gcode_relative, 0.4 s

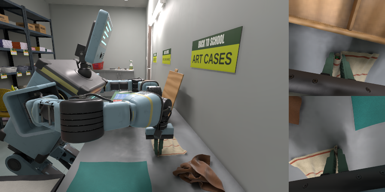R 542 -217 17, 0 6 -100, -100 -10 -1, 7. L 525 3 17, 0 -3 -100, 100 10 0, 16. Base. Camera 495 -791 398, -3 97 -23, 100 3 2

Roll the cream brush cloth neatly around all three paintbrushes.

T1 G91 G1 X-0.1 Y0.1 Z2.4 A0.0 B0.0 C0.0 S7.6
T2 G91 G1 X-0.1 Y0.1 Z2.6 A0.0 B0.0 C0.0 S8.7
